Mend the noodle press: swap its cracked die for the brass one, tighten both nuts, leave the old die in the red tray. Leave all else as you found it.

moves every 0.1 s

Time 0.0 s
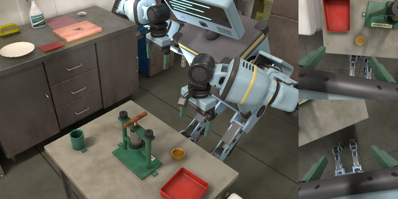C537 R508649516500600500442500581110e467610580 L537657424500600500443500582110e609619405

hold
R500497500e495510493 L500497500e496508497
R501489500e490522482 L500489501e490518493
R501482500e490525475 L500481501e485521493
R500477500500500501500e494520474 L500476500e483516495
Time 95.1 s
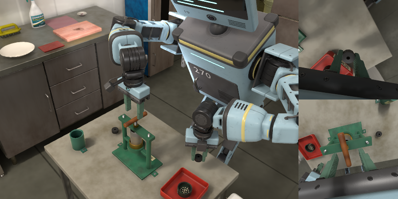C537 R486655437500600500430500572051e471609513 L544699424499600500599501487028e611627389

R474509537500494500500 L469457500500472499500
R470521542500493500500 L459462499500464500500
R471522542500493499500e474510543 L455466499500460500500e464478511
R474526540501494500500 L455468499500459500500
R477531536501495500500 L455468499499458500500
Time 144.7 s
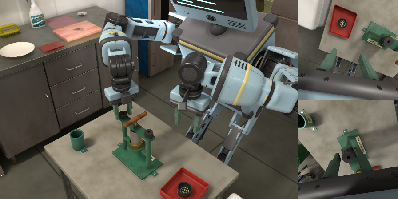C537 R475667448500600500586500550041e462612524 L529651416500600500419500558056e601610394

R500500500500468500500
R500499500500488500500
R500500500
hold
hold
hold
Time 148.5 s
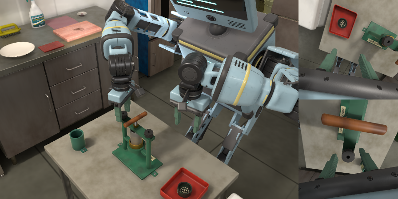C537 R475667448500600500460500408055e468599524 L529651416500600500419500558056e601610394

R497477516e500483517
R494477532e493483532
R492481544e484492543
R492485547e480502546
R492488546e480509545
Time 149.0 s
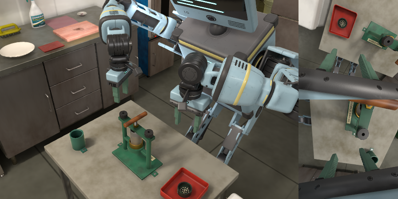C537 R472655464500600499460499408055e463593541 L529651416500600500419500558056e601610394

R493489541e485508540
R495492530e492504529
R496495519e495505517
R498498509e496506507
hold
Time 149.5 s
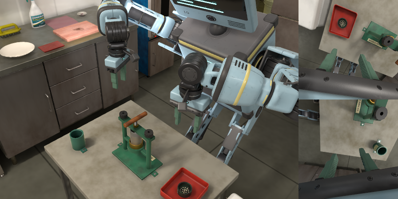C537 R470651479500600500460500408055e458597556 L529651416500600500419500558056e601610394

hold
hold
hold
hold
hold
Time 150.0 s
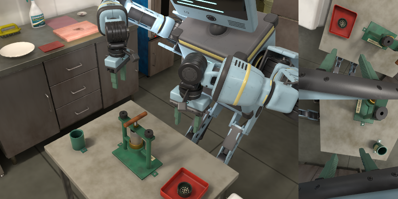C537 R470651479500600500460500408055e458597555 L529651416500600500419500558056e601610394

hold
hold
hold
hold
hold
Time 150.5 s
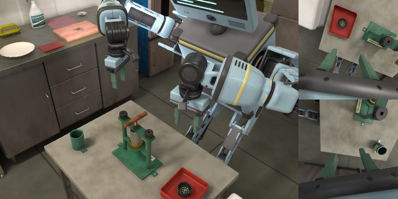C537 R470651479500600500460500408055e458597555 L529651416500600500419500558056e601610394

done
